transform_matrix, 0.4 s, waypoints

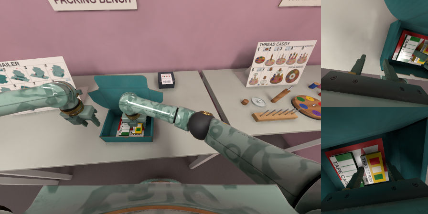R 416 126 827, 1 0 -100, 0 -100 0, 64. L 382 332 914, 1 0 -100, 0 -100 0, 50. Base. Head 0 53. Camera 137 0 1375, 60 0 -80, 0 -100 0
right matrix: 1.000 -0.001 0.006 0.416 -0.001 -1.000 -0.002 0.126 0.006 0.002 -1.000 0.827; gripper: 0.064
left matrix: 1.000 0.002 0.007 0.382 0.002 -1.000 0.001 0.332 0.007 -0.001 -1.000 0.914; gripper: 0.050
base: 0.000 0.000 0.000
head: -0.002 0.926

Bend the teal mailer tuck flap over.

right matrix: 1.000 0.000 0.008 0.416 0.000 -1.000 -0.006 0.126 0.008 0.006 -1.000 0.914
left matrix: 1.000 0.002 0.006 0.383 0.002 -1.000 0.003 0.332 0.006 -0.003 -1.000 0.914
